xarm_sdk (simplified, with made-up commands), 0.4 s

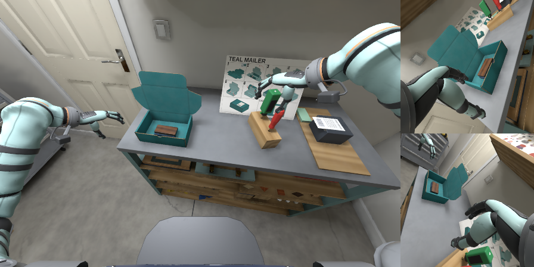R 442 -201 293, 11 9 -99, 76 64 14, 59, tips 13 3 104, 18 75 105, 3 75 105. L 458 346 152, 14 -11 -98, -76 63 -18, 73, tips 13 3 104, 17 -81 105, 3 -82 105. Base. Head 0 46. Camera 116 4 546, 63 0 -78, 0 -100 0
right.set_servo_cartesian([442.3, -200.6, 293.3, 172.1, 0.1, 129.9])
right.set_gripper_position(626)
right.move_thumb(12.8, 3.5, 104.3)
right.move_index(18.1, 75.3, 105.4)
right.move_middle(3.4, 75.4, 105.5)
left.set_servo_cartesian([458.2, 345.6, 151.7, -169.8, 0.0, -129.8])
left.set_gripper_position(767)
left.move_thumb(12.6, 3.5, 104.2)
left.move_index(17.4, -81.5, 105.1)
left.move_middle(3.4, -82.2, 105.4)
base.move(0.0, 0.0, 0.0)
head.move(0.1, 46.0)

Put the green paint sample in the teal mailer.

right.set_servo_cartesian([442.8, -203.0, 292.7, 172.0, 0.0, 129.9])
right.set_gripper_position(622)
right.move_thumb(12.9, 3.7, 104.4)
right.move_index(18.1, 75.9, 105.4)
right.move_middle(3.4, 75.8, 105.5)
left.set_servo_cartesian([458.7, 343.3, 152.2, -169.9, 0.1, -129.8])
left.set_gripper_position(768)
left.move_thumb(12.7, 3.5, 104.3)
left.move_index(17.2, -81.8, 105.1)
left.move_middle(3.8, -82.8, 105.1)
base.move(-5.4, -119.5, 3.7)
head.move(0.2, 46.0)
